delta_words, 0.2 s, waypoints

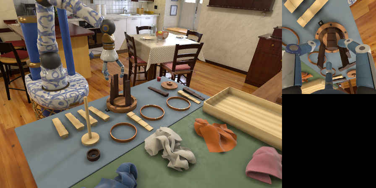R -152 399 908, 1 100 -1, 38 1 92, 65, tips 0 -32 147, 28 16 147, -50 29 146. Base. Camera 598, 2 49 87, 100 -4 0

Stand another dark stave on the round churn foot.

R right 5 up 14 near 46 cw 9 close 1t500499500i500500500m500500500 B500500500
